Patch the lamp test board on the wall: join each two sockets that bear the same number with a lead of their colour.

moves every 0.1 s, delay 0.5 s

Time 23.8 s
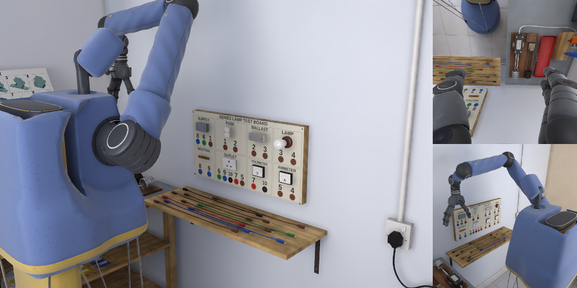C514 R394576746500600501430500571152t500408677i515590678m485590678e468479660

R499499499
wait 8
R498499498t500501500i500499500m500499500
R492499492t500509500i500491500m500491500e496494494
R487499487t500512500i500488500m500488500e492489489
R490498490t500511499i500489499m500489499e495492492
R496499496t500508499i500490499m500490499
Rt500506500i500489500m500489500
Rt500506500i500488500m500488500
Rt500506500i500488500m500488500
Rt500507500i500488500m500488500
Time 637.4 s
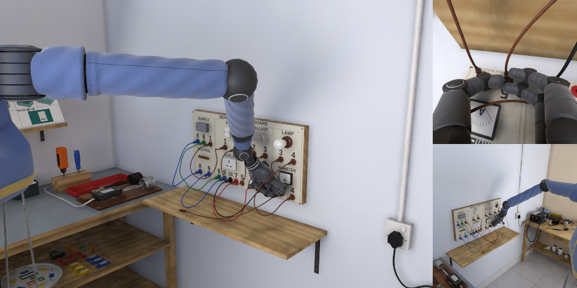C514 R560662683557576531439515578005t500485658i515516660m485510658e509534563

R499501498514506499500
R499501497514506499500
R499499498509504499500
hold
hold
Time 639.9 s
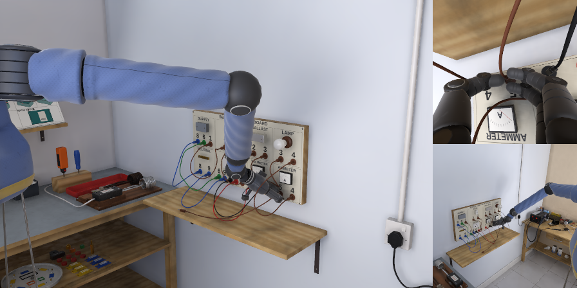C514 R559664682568557546456481588002t500488659i515512660m485513661e511541551

R503497505m500501500
R504497506t500504498i500498499m500500499
R505497506i500497499m500500499
R506496506t500505498i500496499
R507496506t500505498m500500501
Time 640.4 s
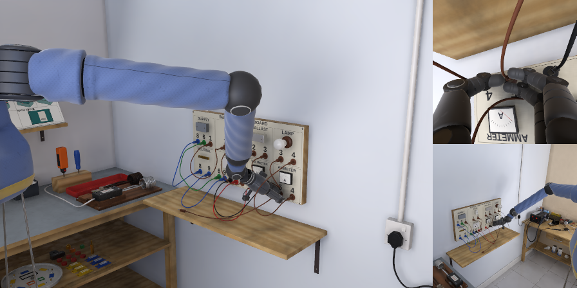C514 R560664682568557546456481588000t500487659i515514660m485507660e511541551

R507495505
Rt500506497i500496499
R507496504m500501501
hold
hold
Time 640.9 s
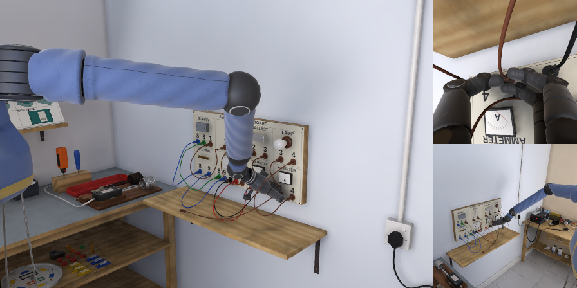C514 R561664684567557547455481587000t500488658i515513659m485503657e510542553

R502497502i500496498
R499498499t500500499i500500499m500507503e499500505
R498498497t500494500i500504500m500514503
R497498495t500492501i500505501m500515504
R497497495t500493501i500505501m500515504
Rt500497501i500503501m500512503
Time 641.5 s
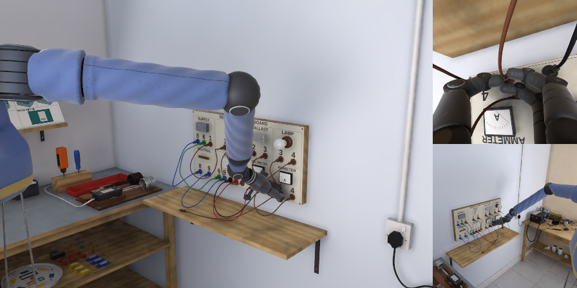C514 R561663684567557547455481587000t500488658i515512659m485502656e510542553

Rt500499500i500501500m500508501
hold
hold
Rt500506500i500496500m500498501
R500499499499500501500i500495500m500496500
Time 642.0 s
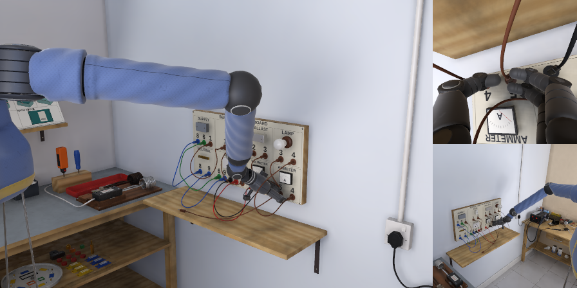C514 R560664682567557546456481588015t500480659i515518660m485517660e511541552

Rt500505500i500495500m500495500
Rt500503500i500500499m500495500
Rt500503500i500501500m500495500
Rt500503500m500495500
Rt500503499m500494499
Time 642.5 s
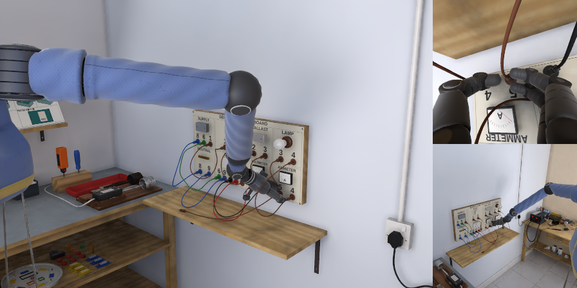C514 R560664682567558546456481588013t500483659i515517660m485521661e511541551

Rt500504499m500494499
Rt500499500
Rm500495500
R500498501m500495500
R501498502
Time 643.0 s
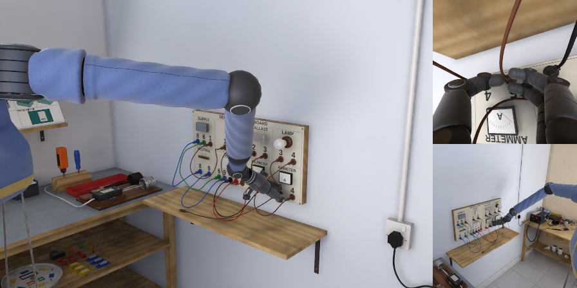C514 R560664682567558546456481588005t500488659i515516660m485515661e511541552

R501498503m500495501
R501498503m500501501
R503497503t500508495i500493497m500496497
R504497504t500516489i500487493m500491493
R504497503t500520486i500483490m500487491
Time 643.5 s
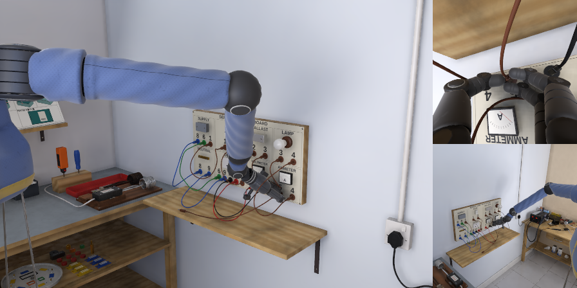C514 R561664682567559546456481588002t500488659i515516660m485507660e511541552

R504497502m500489494
Ri500484492
hold
hold
R501497501t500515490i500486493m500493496
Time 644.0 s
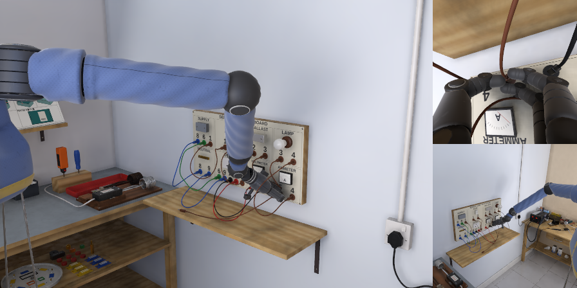C514 R561664683567558546455481588000t500490657i515514659m485501656e510541553

R499498499t500506496i500493497m500503500
R498497498t500494500i500501500m500513503
R496495498t500490502i500503501m500517504
R493490497t500490502i500503501m500517505
R491485497i500503501m500514504
R488480496t500498501m500507502e502492494
R483478494i500501500m500500499e502492492
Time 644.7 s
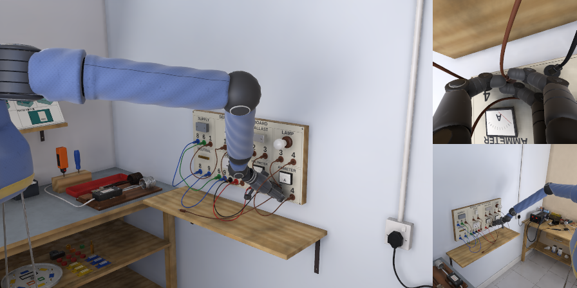C514 R561664683567558546456481588000t500491657i515514659m485501656e511541552

R472482490t500501500i500499500m500497499e502494490
R461487487i500499500e501497491
R454490487500499500500e500499492
R451492489499496500500e501499491
R450494492498492501500e501499489
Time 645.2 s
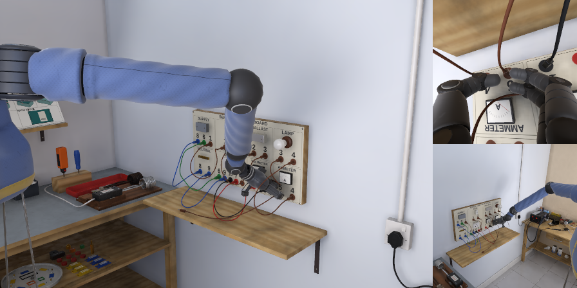C514 R558658682567558546456481588017t500480659i515518660m485521661e511539549

R451494495497488501500e501498487
R454495498496485502500e501496487
R456497501496483503500e501494489
R459498503496482503500
R462499503496483503500
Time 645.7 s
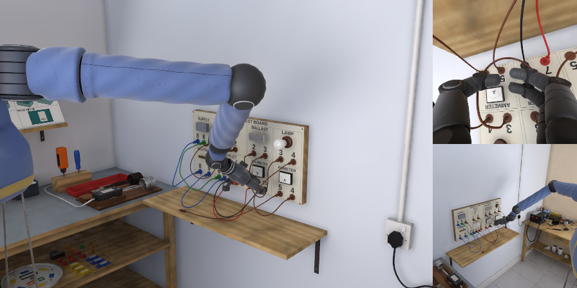C514 R540652676566559547455481587014t500481659i515517660m485518660e513536542

R466500503496483503500
R468501504496482503500
R470501505496482502500
R472501506496483503500e500497501
R474501508496483503500e500496505
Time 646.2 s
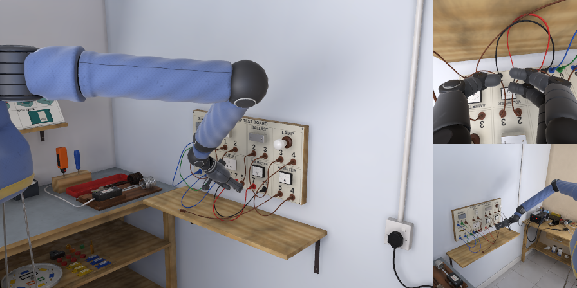C514 R512651675549565559432485572014t500481659i515517660m485518660e513533535

R476501510496483503500e500496508
R478502512496483503500
R480502516496483503500
R481503517496483503500
R482502518496483502500
